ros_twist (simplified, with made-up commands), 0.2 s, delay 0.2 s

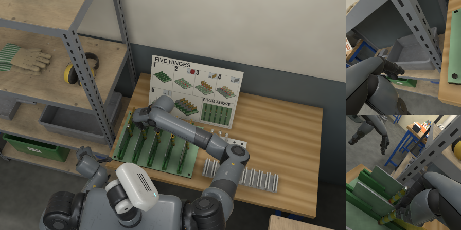R 544 81 128, 0 0 -100, 16 99 0, 0, tips 17 40 124, 24 50 125, 6 48 123, -13 41 62. L 385 295 56, 0 0 -100, -82 -57 0, 96, tips 17 13 122, 29 -106 123, 6 -107 125, -18 -107 121. Base. Camera -193 -179 1537, 50 8 -86, 11 -99 -3

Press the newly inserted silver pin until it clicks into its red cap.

right_twist: {linear: {x: -0.001, y: -0.003, z: 0.001}, angular: {x: 0.00, y: 0.00, z: 0.00}}
right_gripper: {position: 0.016}
right_thumb: {thumb_x: 0.000, thumb_y: -0.044, thumb_z: 0.003}
right_index: {index_x: 0.005, index_y: 0.043, index_z: 0.001}
right_middle: {middle_x: 0.000, middle_y: 0.043, middle_z: -0.002}
right_ring: {ring_x: 0.000, ring_y: -0.003, ring_z: 0.016}
left_twist: {linear: {x: 0.000, y: 0.000, z: 0.000}, angular: {x: 0.00, y: 0.00, z: 0.00}}
left_gripper: {position: 0.096}
left_thumb: {thumb_x: 0.000, thumb_y: 0.000, thumb_z: 0.000}
left_index: {index_x: 0.000, index_y: 0.000, index_z: 0.000}
left_middle: {middle_x: 0.000, middle_y: 0.000, middle_z: 0.000}
left_ring: {ring_x: 0.000, ring_y: 0.000, ring_z: 0.000}
cmd_vel: {linear: {x: 0.000, y: 0.000}, angular: {z: 0.00}}
